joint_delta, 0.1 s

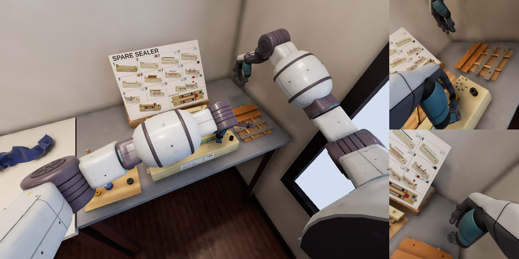R joints 45 48 -7 89 44 -76 10, 762 -553 998, 0 0 -100, 99 -11 0, 21, tips 21 37 154, 33 79 154, 9 79 155. L joints 75 1 -85 95 25 -81 66, 568 -327 898, 0 0 -100, -91 42 1, 8, tips 24 -37 133, 27 -75 135, 9 -56 78. Torso joints 524. Base. Head -24 48. Camera 153 -32 1497, 61 -27 -75, -41 -91 0

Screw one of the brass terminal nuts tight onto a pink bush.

R500500500499500500500500t500499500i500500500m500500500 L499500499499499502500492t500496498i500503498m500500500 B500500500
